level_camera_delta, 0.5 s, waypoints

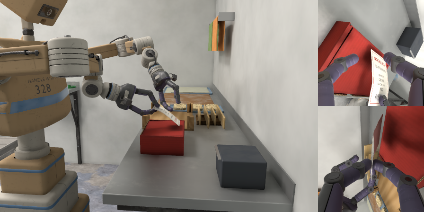R -13 198 933, 88 37 30, -40 92 3, 0, tips 0 -6 146, 0 7 146. L 58 205 1008, 42 74 -52, 47 -67 -57, 38, tips 0 28 146, 0 -27 146. Base. Camera 343, 0 21 98, 100 0 0

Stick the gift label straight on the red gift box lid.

R498522500501500510500t500504498i500494498 L500499499500500500501t500499500i500500501 B499500500
